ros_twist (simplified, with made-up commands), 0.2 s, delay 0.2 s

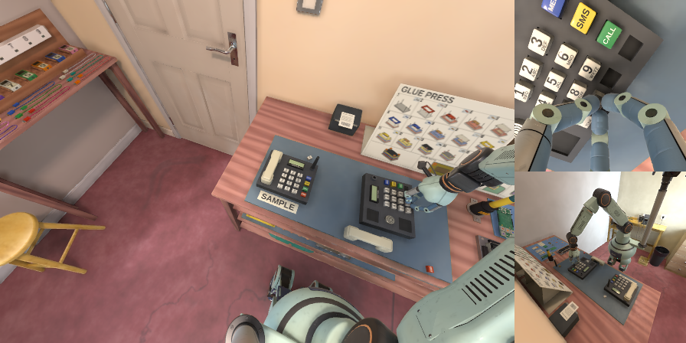R 460 -198 865, 0 0 -100, 7 -100 0, 6, tips 0 -10 147, 10 5 147, -11 6 147. Base. Camera 33 235 1507, 44 18 -88, 38 -92 0

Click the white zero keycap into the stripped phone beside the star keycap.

twist: {linear: {x: 0.005, y: 0.029, z: 0.048}, angular: {x: 0.00, y: 0.00, z: 0.13}}
gripper: {position: 0.016}
thumb: {thumb_x: 0.000, thumb_y: -0.100, thumb_z: 0.025}
index: {index_x: 0.095, index_y: 0.060, index_z: 0.030}
middle: {middle_x: -0.095, middle_y: 0.055, middle_z: 0.030}
cmd_vel: {linear: {x: 0.000, y: 0.000}, angular: {z: 0.00}}
